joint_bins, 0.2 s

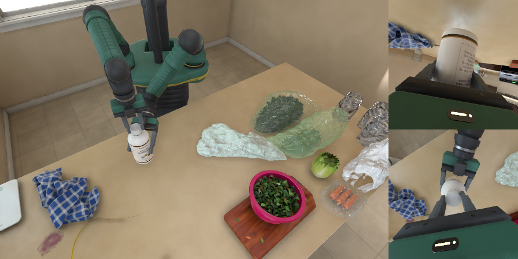R joints 1 38 24 69 -15 77 7, 568 -78 251, 0 0 -100, -26 97 0, 41. L joints -3 56 41 119 28 -68 -38, 586 -81 130, 90 -19 -38, 21 98 0, 84. Torso joints 741. Base. Camera 1144 103 875, -66 6 -75, 9 100 0

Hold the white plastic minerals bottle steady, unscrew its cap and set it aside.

136 132 143 126 117 132 48 73 128 128 128 128 128 128 128 170 128 128 128 128
